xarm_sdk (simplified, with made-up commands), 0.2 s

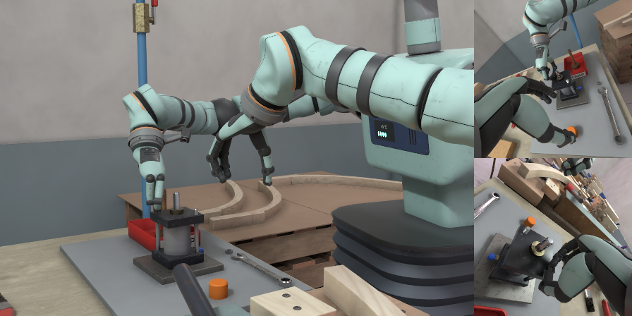R 565 -38 113, 0 -1 -100, 13 99 -1, 3, tips 16 27 91, 16 48 91, 5 38 52. L 457 131 200, -19 -17 -97, -66 75 0, 60, tips 12 -3 104, 20 -76 105, 5 -75 105. Base. Camera 706 865 346, -30 -94 -15, -95 31 0
right.set_servo_cartesian([565.0, -37.8, 112.6, -179.6, 0.1, 172.3])
right.set_gripper_position(35)
right.move_thumb(15.8, 27.0, 90.6)
right.move_index(16.0, 47.8, 91.2)
right.move_middle(5.4, 37.8, 52.2)
left.set_servo_cartesian([456.5, 131.1, 200.3, -179.8, -15.0, -138.7])
left.set_gripper_position(632)
left.move_thumb(12.4, -3.1, 104.3)
left.move_index(19.9, -75.8, 105.2)
left.move_middle(5.2, -75.4, 105.3)
base.move(0.0, 0.0, 0.0)

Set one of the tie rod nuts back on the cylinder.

right.set_servo_cartesian([564.7, -38.8, 112.0, -180.0, 0.0, 152.3])
right.set_gripper_position(0)
right.move_thumb(16.8, 36.8, 86.2)
right.move_index(17.4, 38.2, 85.6)
right.move_middle(5.4, 37.9, 52.1)
left.set_servo_cartesian([456.5, 131.0, 200.3, -179.9, -14.9, -138.7])
left.move_thumb(12.5, -2.9, 104.1)
left.move_index(19.8, -75.5, 104.9)
left.move_middle(5.2, -75.6, 105.3)
base.move(0.1, 0.0, 0.0)
